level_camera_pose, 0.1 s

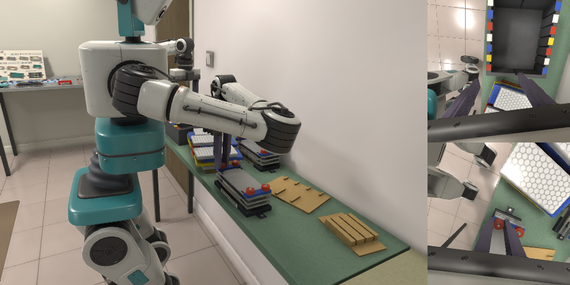R 37 414 853, 0 100 0, 75 0 66, 23. L -117 323 1230, 0 100 0, 77 0 64, 91. Base. Camera 500, 1 37 93, 100 -2 0
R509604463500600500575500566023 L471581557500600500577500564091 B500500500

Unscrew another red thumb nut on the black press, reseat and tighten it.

R509604463500600500579500562014
